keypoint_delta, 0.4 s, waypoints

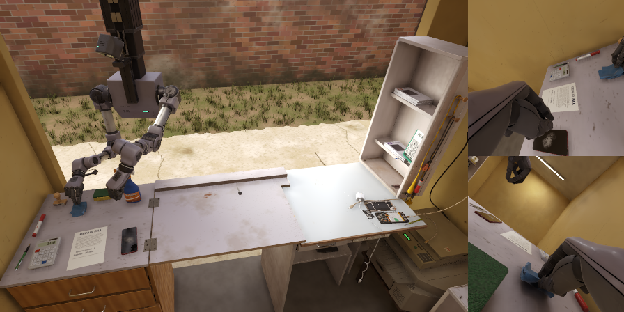R -822 1031 1061, 9 82 -57, 12 -58 -81, 0, tips 14 38 125, 21 51 126, 5 50 127, -12 43 56, -28 40 51. L -528 875 940, 0 100 0, 69 0 73, 0, tips 14 -43 124, 21 -53 126, 5 -51 125, -12 -41 60, -27 -39 55. Base. Camera 1086, 0 57 82, 100 0 0

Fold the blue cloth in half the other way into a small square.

R497512515499501503499501503t502522492i499488495m500489494r500499501l500499501 L500500500t500497499i500502499m500500500r500500500l500500500 B500500500
